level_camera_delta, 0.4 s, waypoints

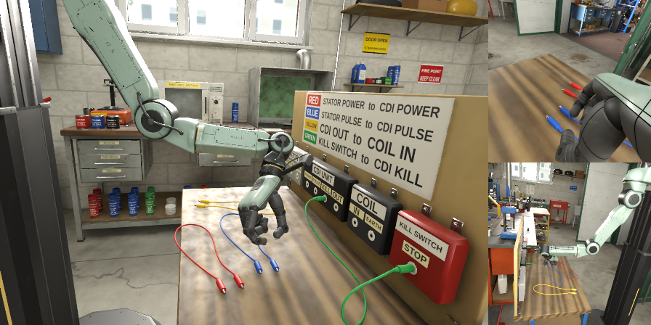R 77 352 579, 26 91 -34, -80 0 -61, 13, tips 22 33 128, 23 79 131, 8 52 89, -13 48 80. Base. Camera 395, 1 26 97, 100 -4 0

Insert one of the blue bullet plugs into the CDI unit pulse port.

R510533473493509509501t500500500i500500500m500500500r500500499 B500500500
